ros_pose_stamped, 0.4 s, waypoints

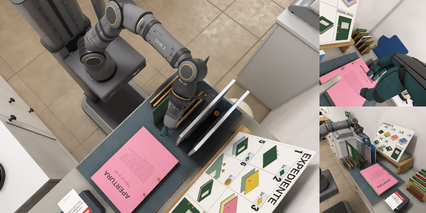R 521 -27 1109, 3 -14 -99, 24 -96 14, 25, tips 13 20 104, 20 58 105, 5 58 105. Base. Camera 605 -162 1833, -21 21 -95, 72 69 0
pose: {position: {x: 0.5212, y: -0.0274, z: 1.1088}, orientation: {x: 0.990, y: 0.122, z: 0.006, w: 0.071}}
gripper: {position: 0.0254}
thumb: {thumb_x: 0.0126, thumb_y: 0.0203, thumb_z: 0.1043}
index: {index_x: 0.0197, index_y: 0.0582, index_z: 0.1053}
middle: {middle_x: 0.0049, middle_y: 0.0584, middle_z: 0.1047}
base: {forward: 0.0000, left: 0.0000, turn_left: 0.000}

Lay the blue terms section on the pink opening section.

pose: {position: {x: 0.5918, y: 0.0339, z: 1.1171}, orientation: {x: 0.886, y: 0.457, z: 0.031, w: 0.066}}
gripper: {position: 0.0255}
thumb: {thumb_x: 0.0126, thumb_y: 0.0203, thumb_z: 0.1044}
middle: {middle_x: 0.0049, middle_y: 0.0585, middle_z: 0.1047}
base: {forward: 0.0000, left: 0.0002, turn_left: 0.000}
